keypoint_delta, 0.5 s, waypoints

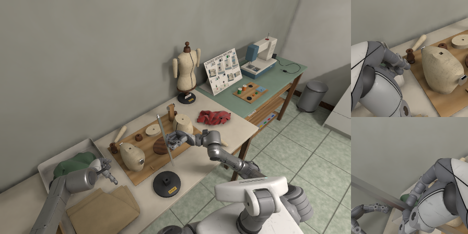R -66 764 611, -81 8 -58, -58 3 82, 0, tips 18 41 122, 20 62 123, 7 49 68, -11 47 60. L -322 810 500, 36 91 23, 54 0 -84, 104, tips 9 10 133, 25 -112 135, 6 -113 135, -11 -113 131. Base. Camera 1063, -2 69 73, 100 3 0

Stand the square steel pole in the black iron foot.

R483522454501472497501471496t500508497i501492496m500500501r500500500 L500500500 B500500500
